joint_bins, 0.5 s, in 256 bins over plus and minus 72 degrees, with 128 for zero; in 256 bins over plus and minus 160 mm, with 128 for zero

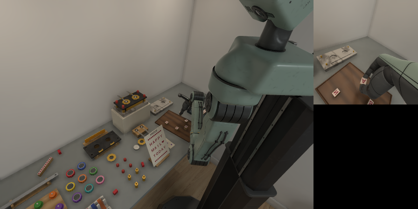R joints 96 8 112 5 -86 26, 81 -530 131, 34 -2 -94, -40 -91 -13, 8, tips 20 37 148, 21 75 150, 8 54 76, -13 50 68. Torso joints 754. Base. Camera 328 411 931, -5 -79 -62, -100 2 5

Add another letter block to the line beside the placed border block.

123 138 115 89 119 176 0 128 128 128 128 128 128 128 128 128 128 129 128 128 128 128 128
